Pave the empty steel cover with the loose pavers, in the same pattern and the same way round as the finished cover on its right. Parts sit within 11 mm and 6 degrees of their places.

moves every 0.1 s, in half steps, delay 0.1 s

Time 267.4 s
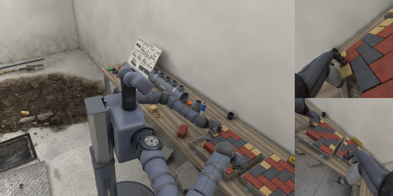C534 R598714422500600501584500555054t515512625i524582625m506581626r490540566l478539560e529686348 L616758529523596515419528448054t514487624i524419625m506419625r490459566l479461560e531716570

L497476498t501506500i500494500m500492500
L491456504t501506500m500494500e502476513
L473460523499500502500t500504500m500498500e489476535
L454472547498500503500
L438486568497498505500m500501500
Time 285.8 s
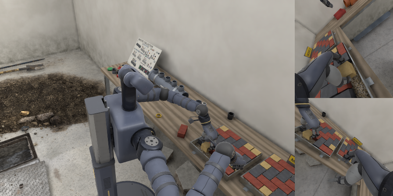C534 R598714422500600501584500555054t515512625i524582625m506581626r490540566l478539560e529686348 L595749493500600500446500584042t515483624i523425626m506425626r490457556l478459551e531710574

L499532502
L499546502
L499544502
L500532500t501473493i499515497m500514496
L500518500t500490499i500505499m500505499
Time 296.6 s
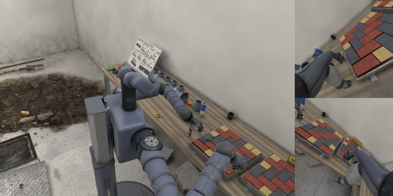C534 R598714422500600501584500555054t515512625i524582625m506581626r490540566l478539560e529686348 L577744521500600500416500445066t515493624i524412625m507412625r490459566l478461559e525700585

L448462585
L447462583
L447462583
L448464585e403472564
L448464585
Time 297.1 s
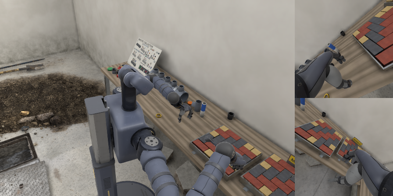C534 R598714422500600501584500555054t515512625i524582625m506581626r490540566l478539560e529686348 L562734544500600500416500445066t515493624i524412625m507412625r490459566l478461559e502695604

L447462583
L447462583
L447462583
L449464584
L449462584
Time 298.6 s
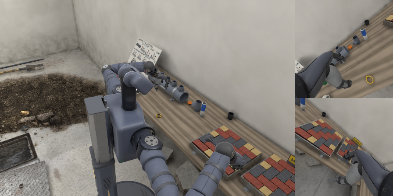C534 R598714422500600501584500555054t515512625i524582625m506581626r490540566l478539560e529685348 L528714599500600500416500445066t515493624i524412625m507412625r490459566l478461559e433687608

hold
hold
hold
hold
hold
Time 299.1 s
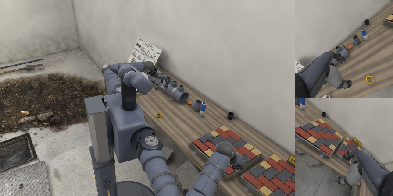C534 R598714422500600501584500555054t515512625i524582625m506581626r490540566l478539560e529685348 L528714599500600500416500445066t515493624i524412625m507412625r490459566l478461559e433687608

hold
hold
hold
hold
hold
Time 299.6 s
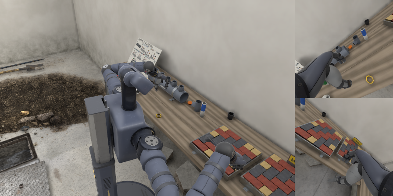C534 R598714422500600501584500555054t515512625i524582625m506581626r490540566l478539560e529685348 L528714599500600500416500445066t515493624i524412625m507412625r490459566l478461559e433687608

done
